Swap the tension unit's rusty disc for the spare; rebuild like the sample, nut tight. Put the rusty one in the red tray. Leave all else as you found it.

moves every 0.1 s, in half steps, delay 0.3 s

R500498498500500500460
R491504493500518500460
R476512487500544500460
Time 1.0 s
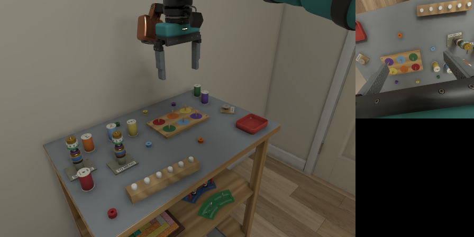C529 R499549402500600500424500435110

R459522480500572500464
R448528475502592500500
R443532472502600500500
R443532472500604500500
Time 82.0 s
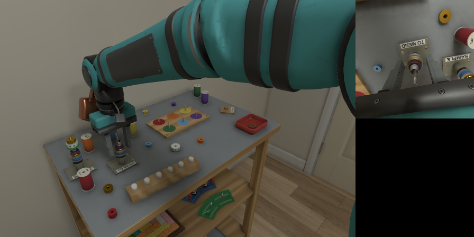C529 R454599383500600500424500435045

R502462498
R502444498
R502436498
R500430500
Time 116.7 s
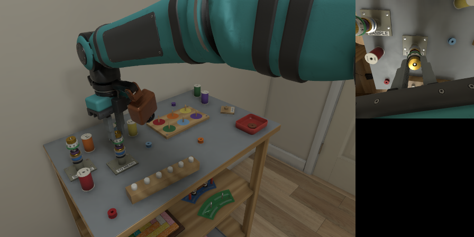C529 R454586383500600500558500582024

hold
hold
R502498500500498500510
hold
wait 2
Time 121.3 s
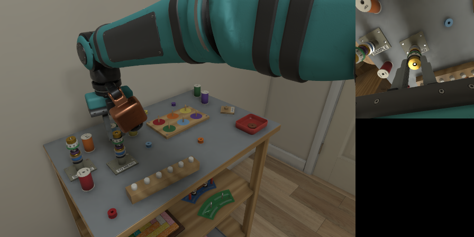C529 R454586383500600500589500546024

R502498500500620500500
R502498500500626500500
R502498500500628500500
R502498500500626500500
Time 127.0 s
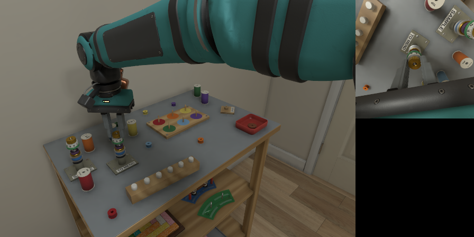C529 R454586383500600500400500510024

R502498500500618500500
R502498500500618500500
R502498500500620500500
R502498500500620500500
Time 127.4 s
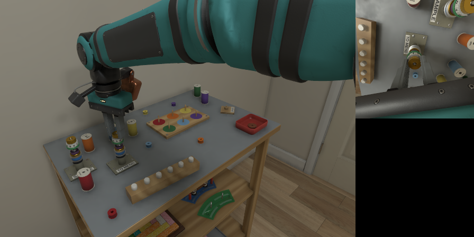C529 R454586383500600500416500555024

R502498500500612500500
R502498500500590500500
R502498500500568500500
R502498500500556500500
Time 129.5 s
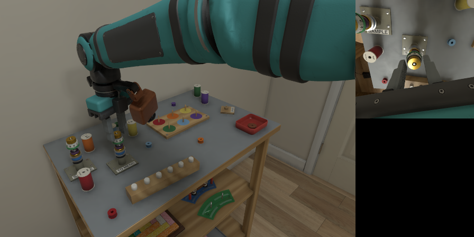C529 R454587383500600500551500586034

R502498498500482500500
R502498498500496500500
hold
hold
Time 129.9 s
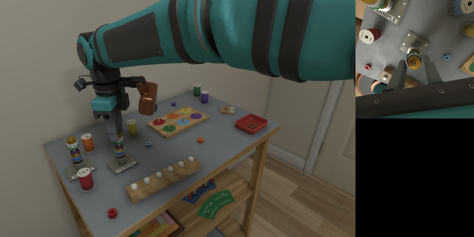C529 R454586383500600500510500600034

R502498498500500500483
hold
hold
hold
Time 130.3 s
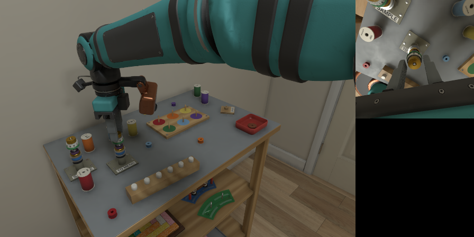C529 R454586383500600500508500600032

R502498500500506500500
R502498500500524500490
R502498500500542500500
R500498500500554500500
R500498500500556500500
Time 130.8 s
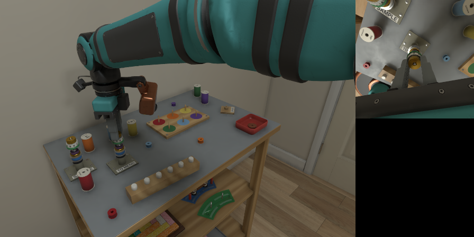C529 R454586383500600500510500600023

R500498500500556500500
R502498500502550500500
R502498500502534500500
hold
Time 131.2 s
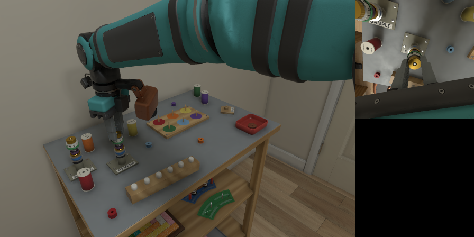C529 R454586383500600500540500592024

hold
hold
R502498500500500500517
hold
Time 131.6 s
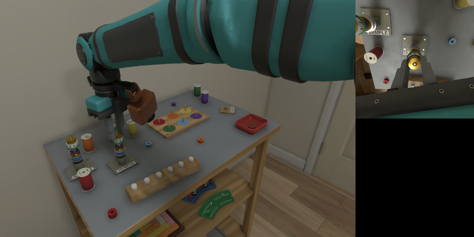C529 R454586383500600500557500582023

hold
hold
R502492498500502500510
R502476498
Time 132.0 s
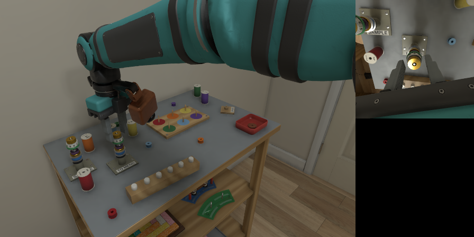C529 R454587383500600500557500582040

R500454498500500502540
R500428498500498502540
R502410498500500500538
R502402500
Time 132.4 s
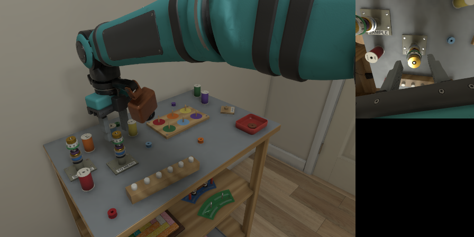C529 R454584383501600500557500582061

R502408500
R500424498
R502444498
R502468498
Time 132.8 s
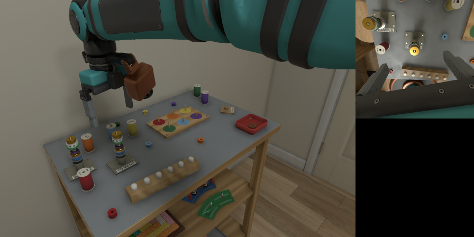C529 R454568383500600500557500582110

hold
hold
hold
hold
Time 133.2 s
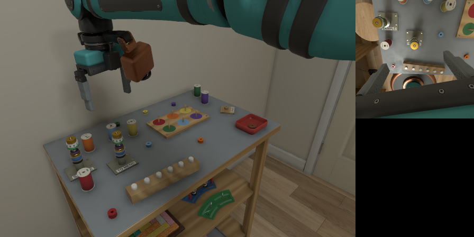C529 R454559383500600500557500582110

hold
hold
hold
hold
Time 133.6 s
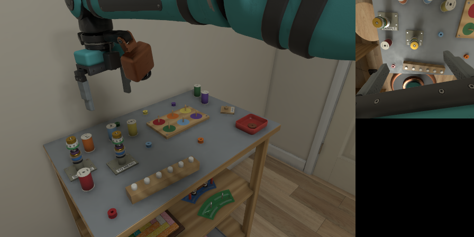C529 R454559383500600500557500582110

hold
hold
hold
hold
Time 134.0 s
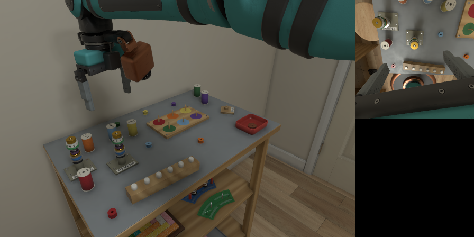C529 R454559383500600500557500582110

done
